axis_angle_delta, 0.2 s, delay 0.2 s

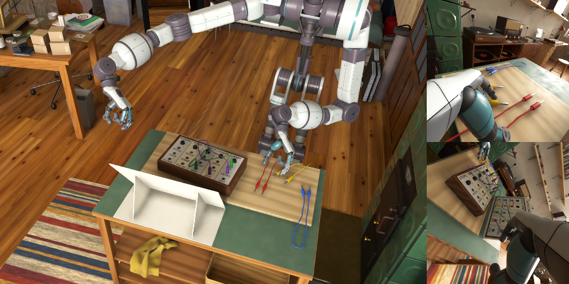R 831 -630 1005, 49 -8 -87, 16 99 0, 35, tips 23 20 140, 23 96 141, 9 54 93. L 604 48 836, 62 -27 -74, -32 -95 8, 49, tips 22 -10 153, 21 -105 155, 8 -54 92. Base. Camera 1869 211 2044, -71 -26 -66, -38 92 4

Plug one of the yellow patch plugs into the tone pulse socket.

right position: 0.0 0.0 0.0; thumb: 0.0 0.0 0.0; index: 0.0 0.0 0.0; middle: 0.0 0.0 0.0
left position: -0.1 0.7 0.6; rotation: 0.93 -0.37 -0.01 0.9; gripper: 3.3; thumb: 0.2 -1.1 -1.7; index: 0.3 1.2 -1.7; middle: 0.0 0.0 0.0
base: 0.0 0.0 0.0
